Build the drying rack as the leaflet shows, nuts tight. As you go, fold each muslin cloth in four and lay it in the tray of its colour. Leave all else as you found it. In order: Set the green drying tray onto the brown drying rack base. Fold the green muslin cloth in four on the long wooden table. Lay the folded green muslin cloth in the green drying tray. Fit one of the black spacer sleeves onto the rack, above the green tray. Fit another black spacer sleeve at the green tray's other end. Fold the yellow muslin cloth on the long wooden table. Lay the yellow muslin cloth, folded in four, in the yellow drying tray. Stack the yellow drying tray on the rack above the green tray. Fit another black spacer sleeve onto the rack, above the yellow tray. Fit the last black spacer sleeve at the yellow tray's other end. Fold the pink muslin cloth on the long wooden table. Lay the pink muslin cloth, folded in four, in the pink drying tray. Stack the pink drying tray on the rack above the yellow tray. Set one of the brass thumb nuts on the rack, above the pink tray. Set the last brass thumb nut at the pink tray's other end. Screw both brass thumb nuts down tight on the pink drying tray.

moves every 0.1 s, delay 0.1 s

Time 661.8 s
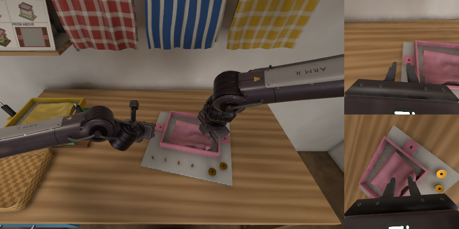C547 R536624339504595530551524418033e592523292 L475624351515567573598501479026e389565282 E500547

R499504508495486498500
R498505508495486498505
R498505507495487498500
R499505507495487498505
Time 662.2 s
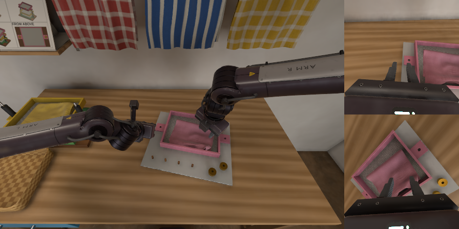C547 R535627343502597523568515428043e590524294 L475624351515567573598501479026e389565282 E500547

R499504507495487498500
R499504507495486498505
R499504507495486498500
R499505507495487498505e490511509
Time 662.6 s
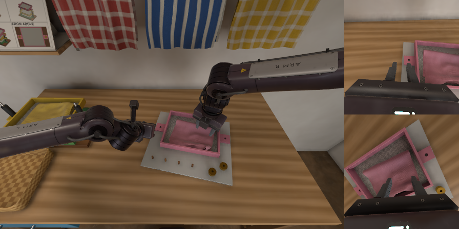C547 R534629347501599515582508443053e586525297 L475624350515567573598501479026e389565282 E500547

R499506507495487498500
R499507507495487499500
R500511508496488499500e489512508
R500516507496490500500e492519509
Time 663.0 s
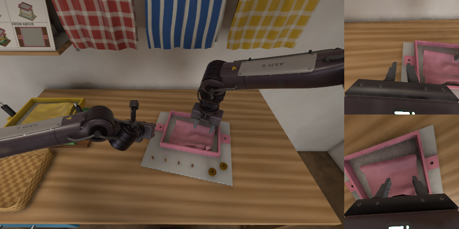C547 R534632350501600507592501461058e582528300 L475624350515567573598500479026e389565282 E500547

R501518505496491501500
R501516505497492501503
R501513504498493500500
R500509502499495500500e495512504
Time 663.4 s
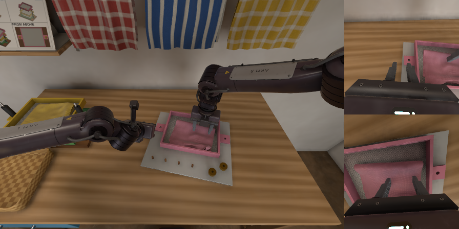C547 R534640353500600501597500474058e578535303 L475624350515567573598500479026e389565281 E500547

R500504501
hold
R501499499500500500500
hold
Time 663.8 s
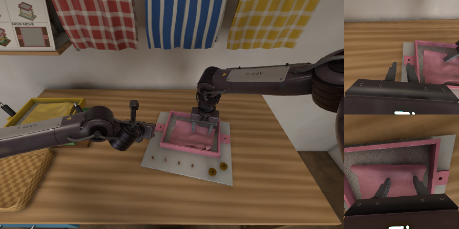C547 R534642354500600500598500479061e577538304 L475624350515567573598500479026e389565282 E500547

hold
hold
R500500499
hold
hold
R501500499
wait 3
R500500499
hold
hold
R501499499500500500497
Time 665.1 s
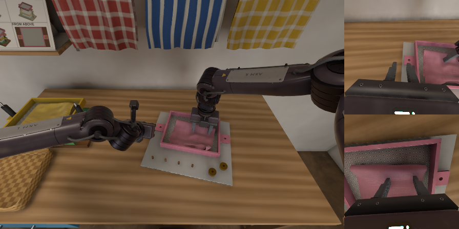C547 R534643354500600500598500479061e577538304 L475624350515567573598500479026e389565282 E500547

R501499498500500500509
hold
R500500499
hold
hold
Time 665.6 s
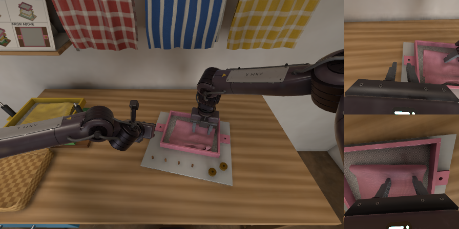C547 R534643354500600500598500479058e577538304 L475624350515567573598500479026e389565282 E500547

hold
hold
hold
R501500499
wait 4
R500500499
hold
hold
hold
R501500498
R501501498
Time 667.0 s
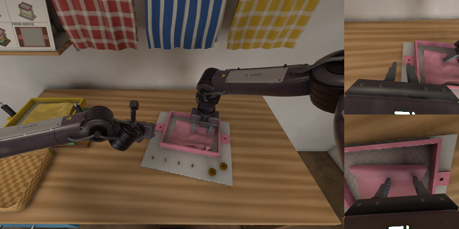C547 R534644354500600500598500479060e577538304 L475624350515567573598500479026e389565282 E500547

hold
hold
R500499499
hold
hold
R500500499
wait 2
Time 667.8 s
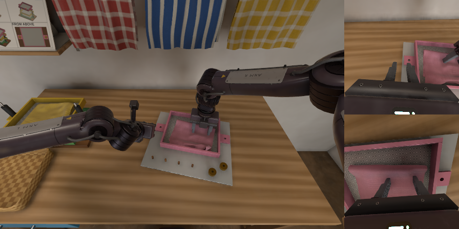C547 R534644354500600500598500479060e577539304 L475624350515567573598500479026e389565282 E500547

R501500499
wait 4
R500500499
hold
hold
hold
R501500500
R501500501
R500500502
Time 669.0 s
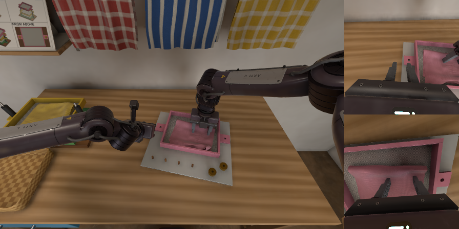C547 R534644355500600500598500479060e577539304 L475624350515567573598500479026e389565282 E500547

R500500503
R499500504
R499500505
R499500504
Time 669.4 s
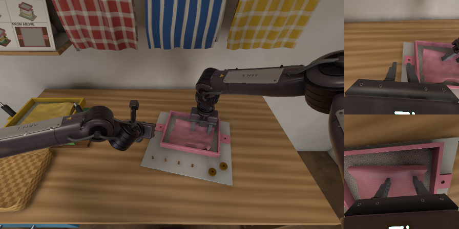C547 R533645357500600500598500479060e575539305 L475624350515567573598500479026e389565282 E500547

R500500504
R500500503
R500500502
hold
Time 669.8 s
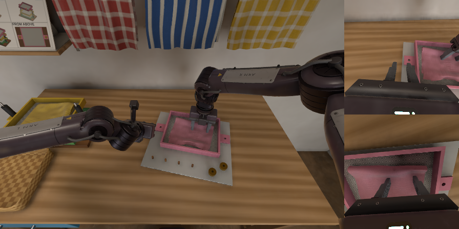C547 R533645358500600499598500479060e574540305 L475624350515567573598500479026e389565282 E500547

hold
hold
R500495499 L502500500
R500489499 L504500500
R501483499 L506501501
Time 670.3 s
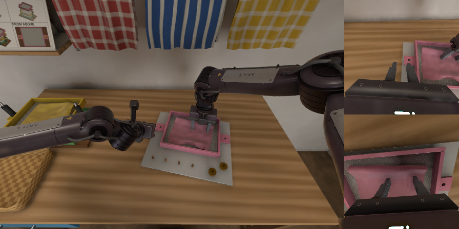C547 R533644359500600500598500479060e574540305 L475624351515567573598500479026e389565282 E500547

R503480497501500500495 L508501501
R507483494506500499500 L510502502
R512487490512500497488 L510502502
R515489488514500497500 L510502502
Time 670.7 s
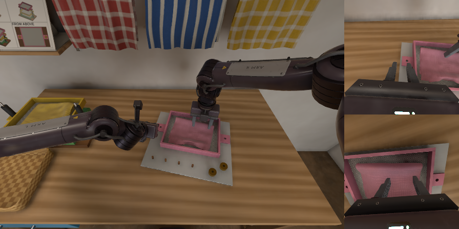C547 R534637358501600504598500479060e578535303 L478625352515567573598500479026e392566284 E500547

R516490488515500497483 L510501502
R516492488515500497500 L510502502
R515492487515500497494e525501487 L510503503
R515491488514500497500e522503488 L510503502
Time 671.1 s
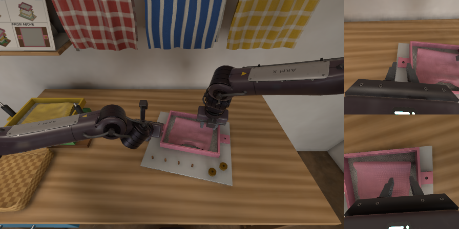C547 R541633353506596526598500479042e590530297 L482627353515567573598501479026e395567288 E500547

R515492488514500496496e518501489 L509502502
R512495490515500496500e515507492 L509502502
R509498492515500497497e513512494 L510502502
R508501493515500497500e509512497 L510502503
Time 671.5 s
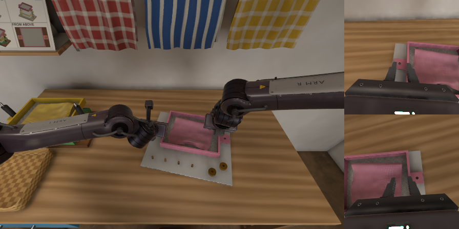C547 R546630349510589544598500479032e599532291 L486628355515567573598501479026e399569290 E500547

R508501493515500497497e508514498 L509502503
R507500493514500497500e506512499 L508502503
R506500493512500497500e505513499 L508502502
R505499495510500498500e505514500 L506501501
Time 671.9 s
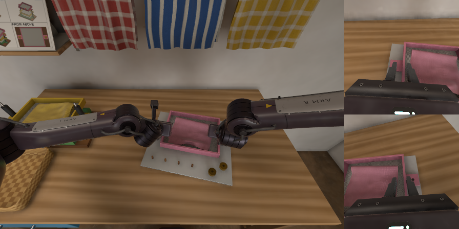C547 R550630346514575565598500479026e603537290 L490629356515567573598501479026e403570293 E500547

R504499496507500498500e504512500 L504500500
Re502507500 L502499500
R500499498501500500497
R499499499501500500497
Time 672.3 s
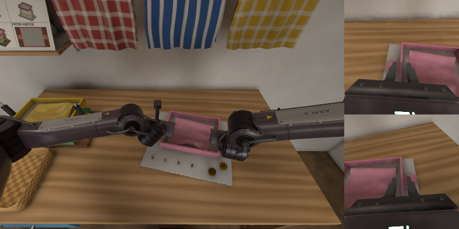C547 R552630344516567572598500479026e605541289 L492630357515567573598501479026e404571294 E500547

hold
hold
hold
hold
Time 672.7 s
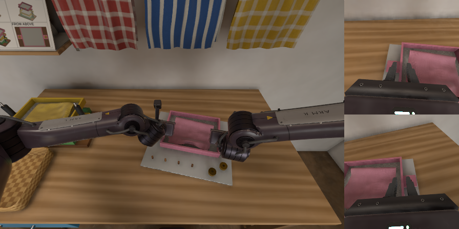C547 R552630344516567573598500479023e606541289 L492630357515567573598501479026e405571294 E500547

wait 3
R499499499 L499499499
hold
R499499499 L499499499
hold
hold
R500501500 L500502500
R500505501 L500505501500500500497
R500508502 L501508502
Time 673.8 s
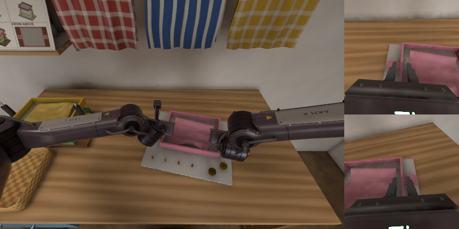C547 R552630345516567573598500479023e605541289 L492631357515567573598501479026e404571294 E500547

R500510503e502510501 L501510503
R501512504 L501512504
R501513504e502510500 L501513504
R500512504e502511500 L501513504
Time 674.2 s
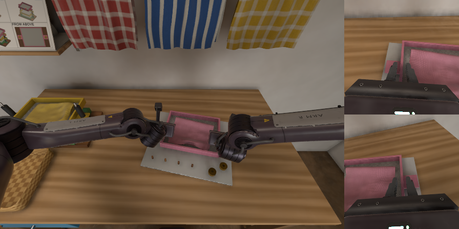C547 R552636346516567573598500479023e606545289 L493636360515567573598501479023e405571294 E500547

R501511503e503510499 L501511504
R501508502 L500508502
R500506501 L500505501
L500503500
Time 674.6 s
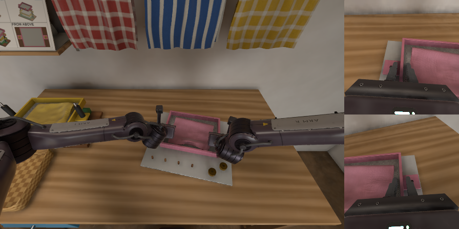C547 R553640348516567573598500479023e607549289 L493640361515567573598501479023e406572295 E500547

hold
hold
R499499499500500500477 L500499499501500500477
hold
hold
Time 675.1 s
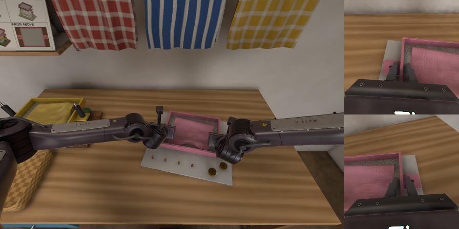C547 R553641348516567573598500479023e607549289 L493641361515567573598501479023e407572295 E500547

L499499499
hold
hold
hold
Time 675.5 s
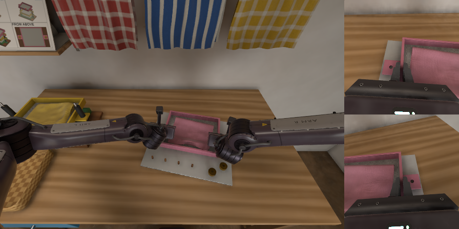C547 R553641348516567573598500479008e607549289 L493641361515567573598501479008e407572295 E500547

hold
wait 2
R500495499 L500495499
R500490499 L500490499
R499484499 L500484499
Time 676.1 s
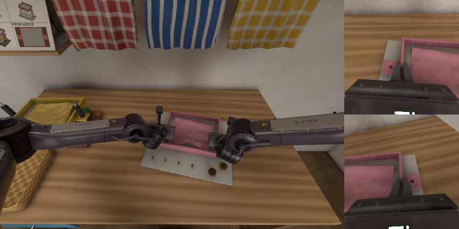C547 R553641348516567573598500479008e607549289 L493641361515567573598501479008e407572295 E500547

R499480499 L499480499
R498477500 L499477500500499500500
R497476502 L497476500
R494477505500499500500 L494477502500498500500
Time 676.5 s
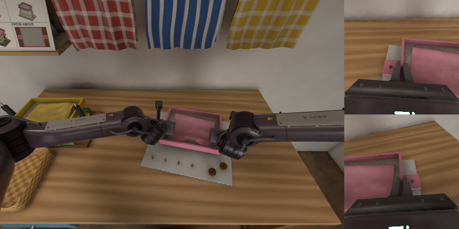C547 R553633348516567572598500479008e608547287 L493633361515567573598501479008e406571295 E500547

R492478508500498500500 L492478504500497500500
R490479510500497500500 L490479504500497500500
R489479510501497500500 L489479504500497500500
R489479510501497500500e493489505 L490479504500497500500
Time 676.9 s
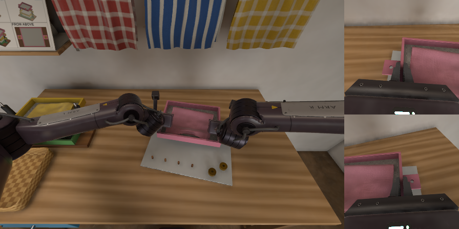C547 R550624352513567573598500482008e608543287 L490623363513567573598501482008e405569295 E500547

R489479510500497500500 L490479504500497500500
R489479510500497500500 L490479504500497500500
R489479510 L490479504500497500500
R489479510501498500500 L490480504500497500500
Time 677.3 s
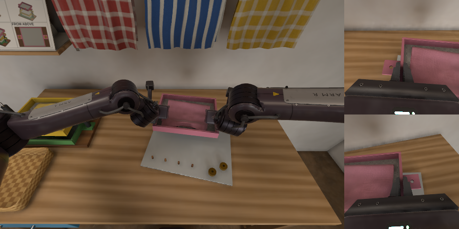C547 R545615357510567573599500486008e606539288 L485615365510567574599501486008e404566295 E500547

R489479510501497500500 L490480504500497500500
R488481511501497500500 L489481504500497500500
R487482512500497500500 L488482505500496500500
R487483513500497500500 L488483506500496500500
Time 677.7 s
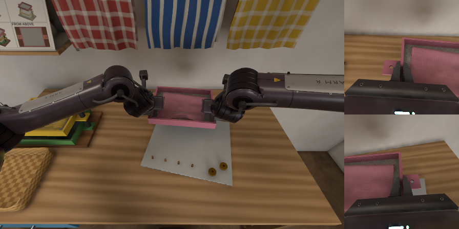C547 R541606362507567574600500490008e604535289 L480606368507567574600501491008e403563295 E500547

R487484513501497500500 L488483506500496500500
R486484513501496500500 L487484505500496500500e499488501
R486484513501496500500 L487484505500496500500e498483501
R487485512500497500500 L488484505500496500500e499481501
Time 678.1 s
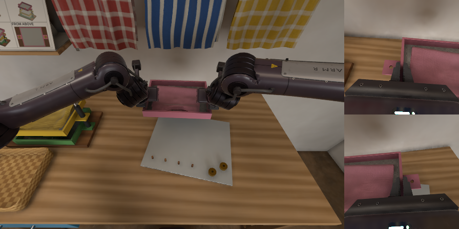C547 R535600368503567574600500496008e601533291 L474600370502567574600501496008e402559295 E500547

R488486511500497500500 L490486504500497500500e499483501
R491489508e491495504 L492489503501498500500e498485499
R494492505501499500500 L495492502501498500500e500488500
R497495502 L498494501
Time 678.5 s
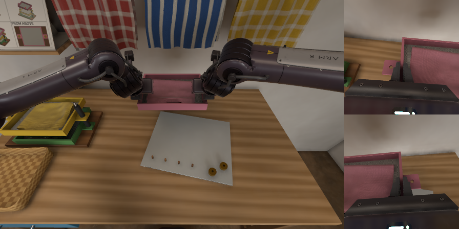C547 R530594373500567574600500501008e597530292 L469594373499567574600501501008e401551294 E500547

R499499500500500500500 L500498499
hold
hold
R500499498 L501499499500500500500
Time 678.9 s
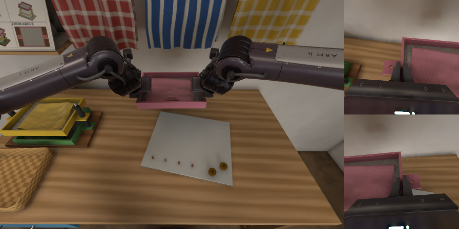C547 R530593374499567574600500502008e597530292 L468593373498567575600501502008e401550294 E500547

B499504500
B498510500
B497518500
B496525500
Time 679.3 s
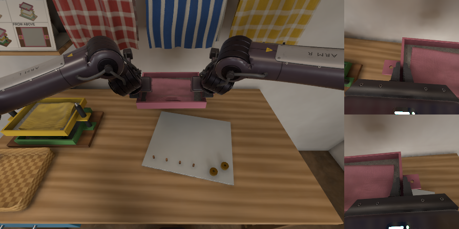C547 R529593374499567574600500501008e597530292 L468593373498567574600501502008e401550294 E500547

L497499498 B495532500
B494538500
B493544500
B493549500
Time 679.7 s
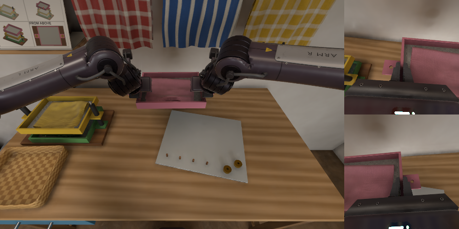C547 R529593374499567574600500501008e596530292 L468593373498567575600501502008e400550294 E500547

B492553500
B491557501
B490561501
B490564500
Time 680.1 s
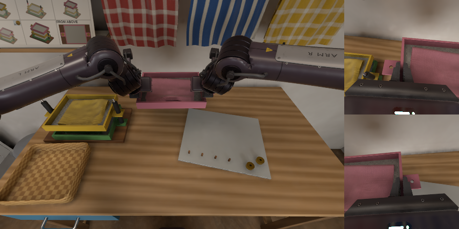C547 R529593374499567574600500501008e600530293 L468593373498567575600501502008e404550294 E500547

B489566500
B489567500
B489567500
B490566500
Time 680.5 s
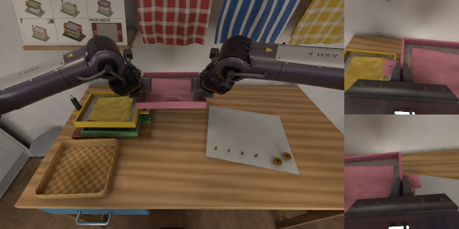C547 R530593374499567574600500501008e597530292 L469593373498567575600501502008e401550294 E500547

B490565501
B490563501
B490560500
B491556500
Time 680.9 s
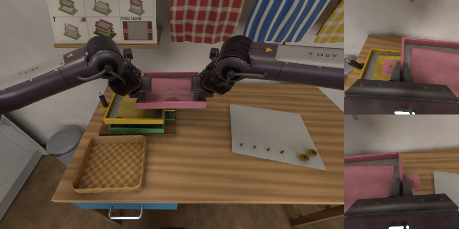C547 R530593374499567574600500501008e601530293 L469593373498567575600500502008e405550295 E500547

B492552500
B493547500
B493542500
B494536500
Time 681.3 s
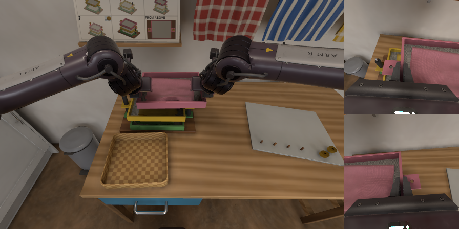C547 R530593374499567574600500501008e600530293 L469593373498567575600500502008e404550295 E500547

B495529500
B497522500
B498516500
B499509500
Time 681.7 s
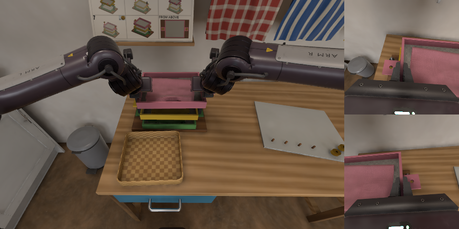C547 R530593374499567574600500501008e598530293 L469593373499567575600500502008e402550294 E500547

hold
hold
hold
hold
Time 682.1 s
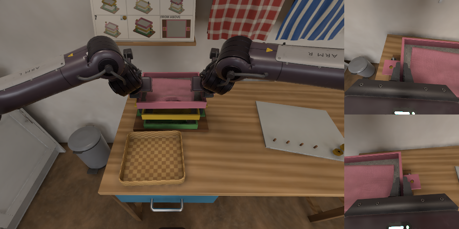C547 R530593374499567574600500501008e597530292 L469593373498567575600501502008e401550294 E500547

hold
hold
hold
hold
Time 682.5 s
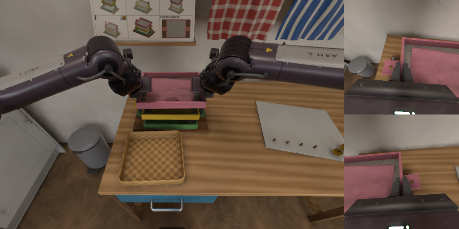C547 R530593374499567574600500501008e597530292 L469593373498567575600501502008e401550294 E500547

R500500501 L500499501
R500500503 L500500504
R500501505 L500501506
R499501507 L499501508500501500500
R499501508500501500500 L499501510
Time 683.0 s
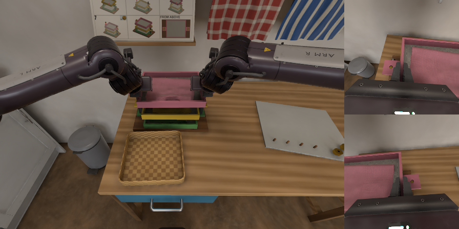C547 R530594376499567574600500501008e596530293 L468594375499567575600501501008e401550294 E500547

R500501509 L499501510
R500502509 L499502510
R500502509501501500500 L500502510
R500503507 L500503509501500500500
